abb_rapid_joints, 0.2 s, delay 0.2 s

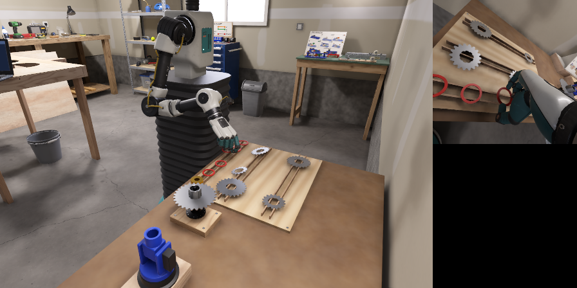R joints -13 16 125 -1 -76 28, 366 -314 825, 0 0 -100, 95 -32 0, 24, tips 16 20 106, 17 73 107, 6 44 66, -10 41 59, -21 40 53. Torso joints 359. Base. Camera 786 -1106 1300, -46 77 -44, 86 51 0
MoveAbsJ [-13.4,16.5,124.7,-0.7,-75.5,28.0], vmax, fine, tool0;
g_MoveTo 23.5;
Set_thumb [16.3,20.1,106.3];
Set_index [16.5,73.0,107.4];
Set_middle [6.1,44.4,66.0];
Set_ring [-10.2,41.3,59.1];
Set_little [-21.3,40.2,53.4];
Set_torso [359.1];
Set_base [0.0,0.0,0.0];

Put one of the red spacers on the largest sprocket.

MoveAbsJ [-14.3,37.3,123.8,11.9,-73.1,39.8], vmax, fine, tool0;
g_MoveTo 8.3;
Set_thumb [16.3,22.7,105.3];
Set_index [17.6,68.3,106.1];
Set_middle [6.1,44.5,66.0];
Set_ring [-10.4,41.5,58.9];
Set_little [-20.9,40.1,53.3];
